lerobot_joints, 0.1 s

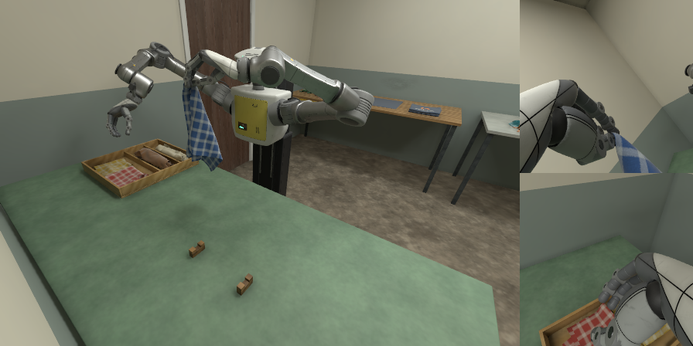R joints 123 75 -117 101 -96 54 -65, 674 -273 1048, 32 41 -85, 63 -76 -13, 34, tips 14 26 134, 25 76 135, 7 76 136, -11 76 132. L joints 85 84 -48 107 134 -28 -18, 641 182 1294, 40 -66 -64, -33 55 -77, 0, tips 19 -52 131, 27 -61 136, 6 -51 132, -11 -53 131. Torso joints 605. Base. Camera 1113 754 1410, -72 -49 -50, -58 81 3
{"right_j1.pos": 123.2, "right_j2.pos": 75.3, "right_j3.pos": -117.5, "right_j4.pos": 101.1, "right_j5.pos": -96.4, "right_j6.pos": 54.4, "right_j7.pos": -64.7, "right_grip.pos": 33, "right_thumb_x.pos": 14.5, "right_thumb_y.pos": 25.9, "right_thumb_z.pos": 134.4, "right_index_x.pos": 24.7, "right_index_y.pos": 76.0, "right_index_z.pos": 135.2, "right_middle_x.pos": 6.6, "right_middle_y.pos": 75.6, "right_middle_z.pos": 135.6, "right_ring_x.pos": -11.1, "right_ring_y.pos": 76.2, "right_ring_z.pos": 131.7, "left_j1.pos": 85.0, "left_j2.pos": 83.7, "left_j3.pos": -47.9, "left_j4.pos": 106.8, "left_j5.pos": 133.6, "left_j6.pos": -28.0, "left_j7.pos": -18.4, "left_grip.pos": 0, "left_thumb_x.pos": 19.0, "left_thumb_y.pos": -51.7, "left_thumb_z.pos": 131.3, "left_index_x.pos": 26.7, "left_index_y.pos": -60.9, "left_index_z.pos": 136.2, "left_middle_x.pos": 5.5, "left_middle_y.pos": -51.4, "left_middle_z.pos": 131.6, "left_ring_x.pos": -11.4, "left_ring_y.pos": -53.0, "left_ring_z.pos": 131.2, "t1.pos": 604.7, "forward.pos": 0.0, "left.pos": 0.0, "turn_left.pos": 0.0}

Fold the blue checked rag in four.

{"right_j1.pos": 123.9, "right_j2.pos": 77.5, "right_j3.pos": -116.8, "right_j4.pos": 104.5, "right_j5.pos": -99.4, "right_j6.pos": 48.7, "right_j7.pos": -63.1, "right_grip.pos": 34, "right_thumb_x.pos": 14.5, "right_thumb_y.pos": 24.9, "right_thumb_z.pos": 134.4, "right_index_x.pos": 24.7, "right_index_y.pos": 76.3, "right_index_z.pos": 135.2, "right_middle_x.pos": 6.6, "right_middle_y.pos": 76.6, "right_middle_z.pos": 135.6, "right_ring_x.pos": -11.1, "right_ring_y.pos": 77.2, "right_ring_z.pos": 131.7, "left_j1.pos": 82.7, "left_j2.pos": 80.7, "left_j3.pos": -42.6, "left_j4.pos": 103.2, "left_j5.pos": 138.6, "left_j6.pos": -34.0, "left_j7.pos": -23.9, "left_grip.pos": 0, "left_thumb_x.pos": 21.0, "left_thumb_y.pos": -72.7, "left_thumb_z.pos": 120.2, "left_index_x.pos": 21.5, "left_index_y.pos": -41.4, "left_index_z.pos": 128.0, "left_middle_x.pos": 5.5, "left_middle_y.pos": -50.0, "left_middle_z.pos": 130.8, "left_ring_x.pos": -11.4, "left_ring_y.pos": -53.0, "left_ring_z.pos": 131.2, "t1.pos": 604.7, "forward.pos": 0.0, "left.pos": -0.2, "turn_left.pos": 0.0}
